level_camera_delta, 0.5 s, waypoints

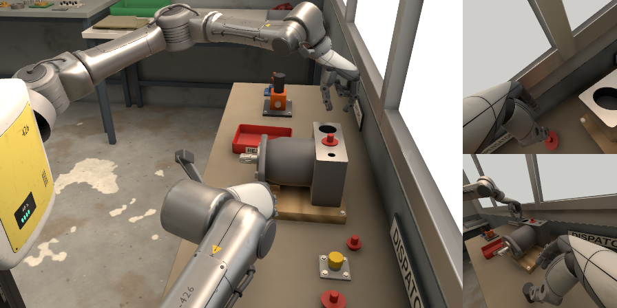R 6 476 587, -21 71 67, 95 0 30, 43, tips 14 21 134, 24 80 135, 6 81 135, -11 81 131. L 270 447 944, -1 100 0, -99 -1 13, 13, tips 15 -31 134, 17 -71 135, 7 -47 79, -11 -43 71. Base. Camera 595, -1 53 85, 100 1 0

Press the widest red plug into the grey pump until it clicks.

R500500500t500499500i500501500m500500500r500500500 L514554543500500500501t500500500i500500500m500500500r500500500 B500500500
